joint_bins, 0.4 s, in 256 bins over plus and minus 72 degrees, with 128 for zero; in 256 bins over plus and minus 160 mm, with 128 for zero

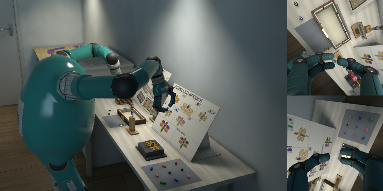R joints 83 95 -61 125 -90 83 34, 420 -336 269, 32 -7 -94, -90 -32 -29, 22, tips 0 -20 130, 12 19 131, -12 19 130. L joints 82 62 -64 135 -101 87 57, 360 123 183, 24 -8 -97, 80 -55 25, 5, tips 0 13 129, 12 -11 130, -12 -8 130. Torso joints 484. Base. Camera -249 -1582 846, 38 86 -34, 92 -39 2

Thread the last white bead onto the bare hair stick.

128 128 128 128 128 128 128 44 128 128 128 128 128 128 128 128 128 147 98 127 95 153 140 128 9 128 128 128 128 128 128 128 128 128 127 128 128 128
